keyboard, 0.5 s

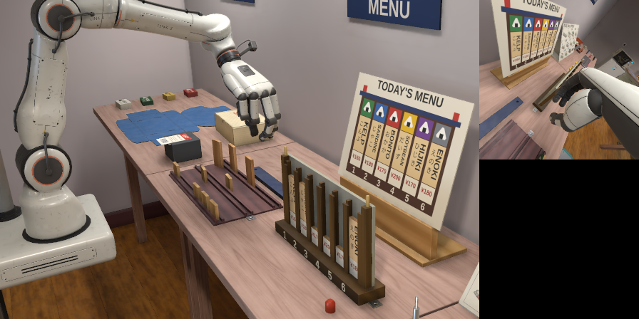R 19 474 1444, 1 100 -1, 61 -2 -79, 27, tips 21 43 177, 34 90 178, 9 90 178, -14 57 94, -31 56 85. Base. Camera 732, -3 36 93, 100 8 0

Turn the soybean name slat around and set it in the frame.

> a21 f13 w33 e21
